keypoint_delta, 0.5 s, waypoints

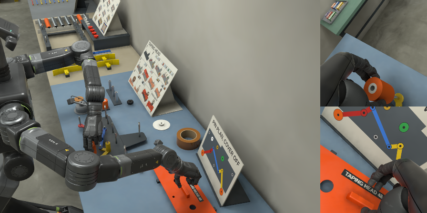R 109 990 914, 0 100 0, 93 0 38, 38, tips 15 20 124, 24 73 125, 6 73 125, -10 40 66, -21 39 60. L -286 924 1061, 0 100 1, 4 -1 100, 32, tips 16 -22 124, 24 -70 125, 6 -69 125, -10 -43 56, -22 -41 51. Base. Camera 1063, 0 56 83, 100 -1 0

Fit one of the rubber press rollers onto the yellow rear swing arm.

R500500500496500498504500502t500500500i500500500m500500500r500500500l501500500 L502513500497500484498499514t500483496i499508498m501508497r500500500l501501501 B500500500
